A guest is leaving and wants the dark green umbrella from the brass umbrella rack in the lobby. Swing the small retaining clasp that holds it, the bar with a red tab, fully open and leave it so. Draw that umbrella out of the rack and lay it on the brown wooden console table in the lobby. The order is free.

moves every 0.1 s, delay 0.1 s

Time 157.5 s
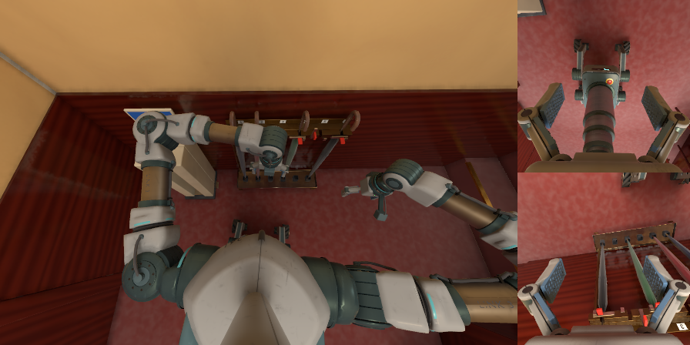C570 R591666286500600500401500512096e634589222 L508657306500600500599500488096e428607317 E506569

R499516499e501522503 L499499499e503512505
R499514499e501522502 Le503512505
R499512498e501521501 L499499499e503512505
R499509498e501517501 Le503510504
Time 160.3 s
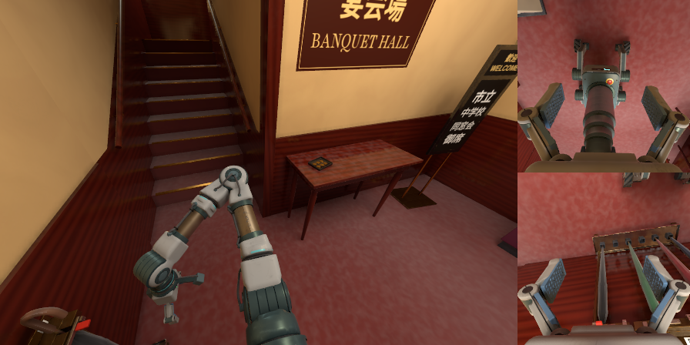C535 R425673298500600500531500405096e465600365 L441654214500600499469501595096e461610137 E392534

E459488
hold
hold
hold
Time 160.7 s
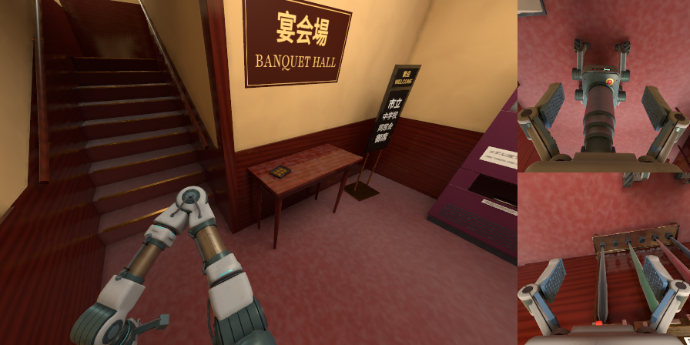C532 R416674287500600500544500410096e446601359 L444655206500600500456501590096e475611132 E384532

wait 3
E502500
E512502
E533507
E560513
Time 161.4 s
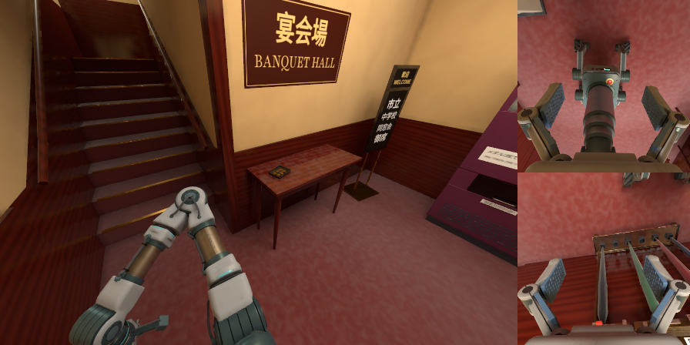C532 R417674288500600500543500410096e448601359 L444655207500600500457501590096e474611133 E384532

E589520
E616526
E638531
E654534
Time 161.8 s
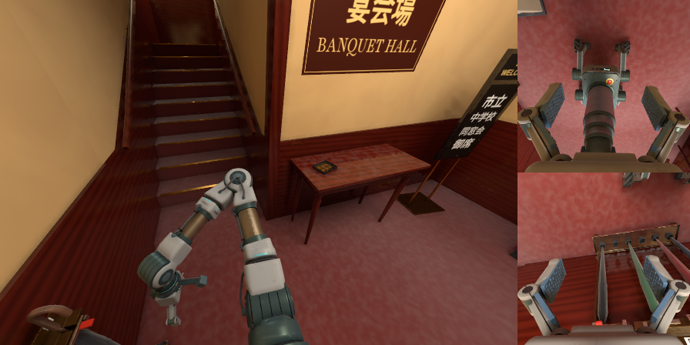C538 R446672315500600500504500400096e503599369 L439653230500600499496501600096e437610150 E407537

E665536
E670538
E667537
E659536
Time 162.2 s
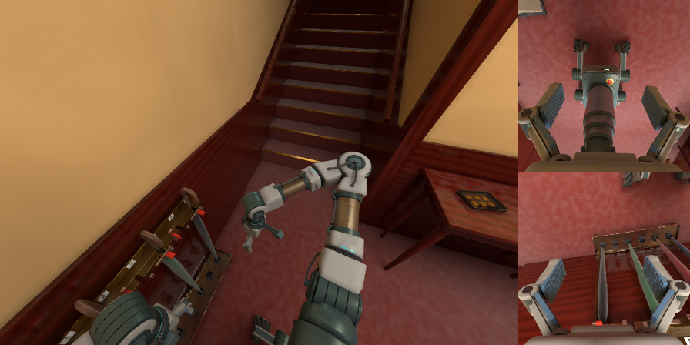C547 R514669329500600500438500422096e592596333 L453650269500600499562501578096e400606210 E448546

E645532
E625528
E599522
E569515
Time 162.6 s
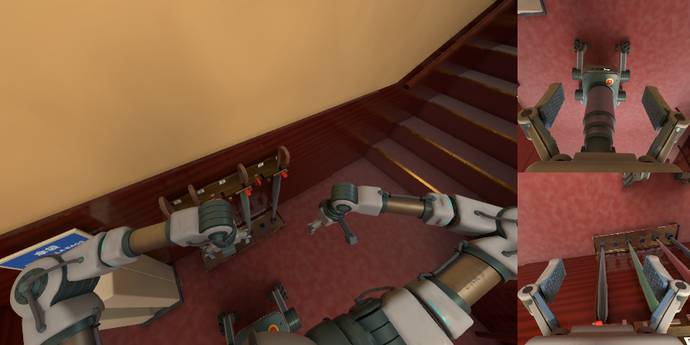C554 R564667306500600500406500467096e632594268 L480648288499600500594501533096e404604266 E480553

E540509
hold
hold
hold
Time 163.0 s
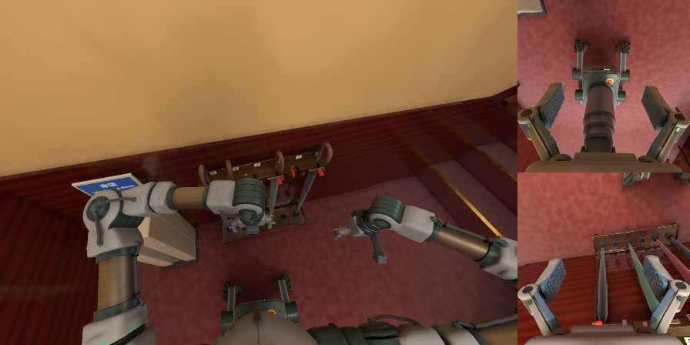C557 R580666289500600500400500490096e636593236 L494647291499600500600501510096e414603288 E494556

hold
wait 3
R501499500501500500500
R503501503502500499500
R506504506504501499500
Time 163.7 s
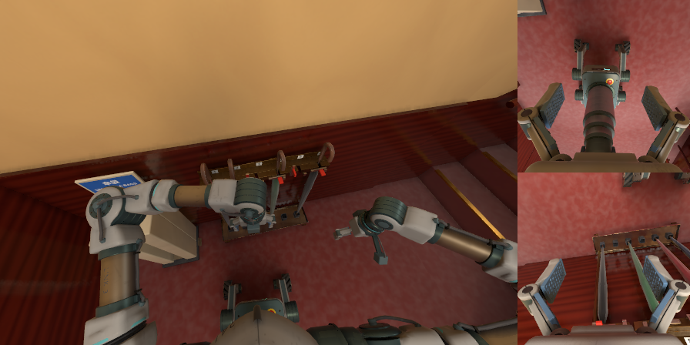C557 R580666289500600500400500491096e637593235 L495647291499600500600501509096e415603289 E494556

R510506509506501498500
R513508512508501498500e505517497
R514511515509501497500e507521497
R515513518511501497500e506523497
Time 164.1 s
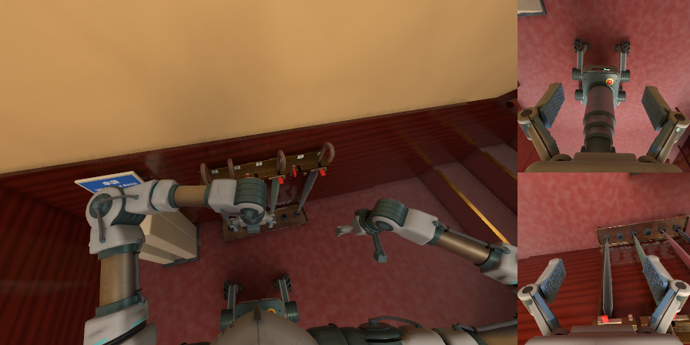C557 R585669293502600508400503492096e638597233 L495647291499600500600501509096e415603289 E494556

R515515521512500496500e507527497
R514516523514499495500e506532499
R512518525515499495500e504536502
R508518527516498495500e503537503
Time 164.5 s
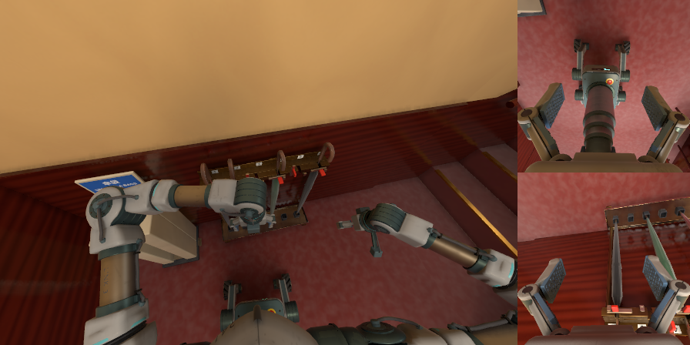C557 R591677302507597525401509494096e641607232 L495647291499600500600501509096e415603289 E494556

R502518529517496494500
R495516532518494493500
R487515533518492493500e496543515
R479510533520490493500e493538517
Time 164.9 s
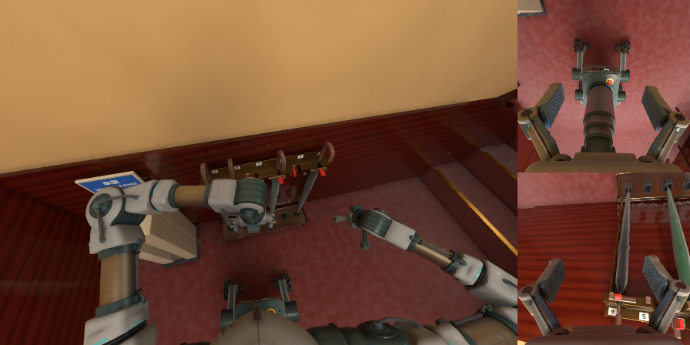C557 R593685315513587547402519491096e641623234 L495647291499600500600501509096e415603289 E494556

R469504534521488493500e490535522
R460501532522487493500e487534525
R455496530522485491500e485531527
R458495523521482486500e485523525
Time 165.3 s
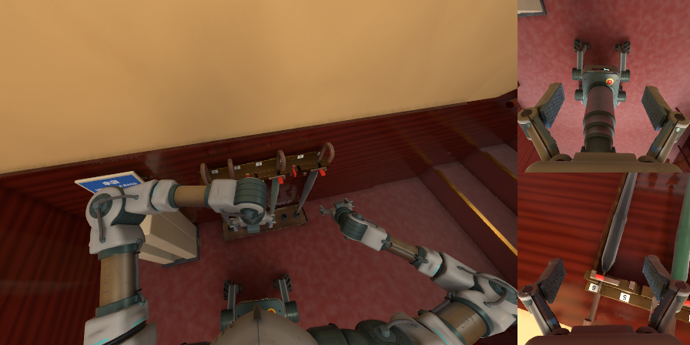C557 R581689330511569572407533483096e637638243 L495647291499600500600501509096e415603289 E494556

R468498514519481478500e487516521
R476499508518482473500e489511518
R477499504517483471500e490509516
R475497501516483472500e490508515 L499498499
